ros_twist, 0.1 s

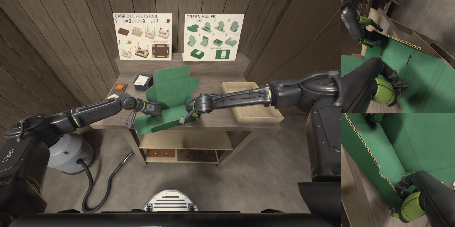R 522 -138 903, 11 -35 -93, 88 47 -8, 31, tips 15 24 124, 23 69 126, 6 70 125, -10 40 67, -22 39 60. L 540 85 879, 43 -2 -90, 4 100 0, 0, tips 13 -34 124, 22 -44 123, 5 -46 122, -10 -44 55, -22 -42 51. Base. Head 0 49. Camera 99 0 1407, 66 0 -75, 0 -100 0

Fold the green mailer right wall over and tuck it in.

right_twist: {linear: {x: 0.002, y: -0.010, z: 0.017}, angular: {x: -0.09, y: 0.00, z: 0.14}}
right_gripper: {position: 0.037}
right_thumb: {thumb_x: 0.000, thumb_y: -0.026, thumb_z: 0.000}
right_index: {index_x: 0.000, index_y: 0.029, index_z: 0.000}
right_middle: {middle_x: 0.000, middle_y: 0.033, middle_z: 0.001}
right_ring: {ring_x: 0.000, ring_y: 0.000, ring_z: 0.000}
right_little: {little_x: 0.000, little_y: 0.000, little_z: 0.000}
left_twist: {linear: {x: 0.000, y: 0.000, z: 0.000}, angular: {x: 0.00, y: 0.00, z: 0.00}}
left_gripper: {position: 0.000}
left_thumb: {thumb_x: 0.000, thumb_y: 0.000, thumb_z: 0.000}
left_index: {index_x: 0.000, index_y: 0.000, index_z: 0.000}
left_middle: {middle_x: 0.000, middle_y: 0.000, middle_z: 0.000}
left_ring: {ring_x: 0.000, ring_y: 0.000, ring_z: 0.000}
left_little: {little_x: 0.000, little_y: 0.000, little_z: 0.000}
cmd_vel: {linear: {x: 0.000, y: 0.000}, angular: {z: 0.00}}
head: {pan: 0.00, tilt: 0.00}
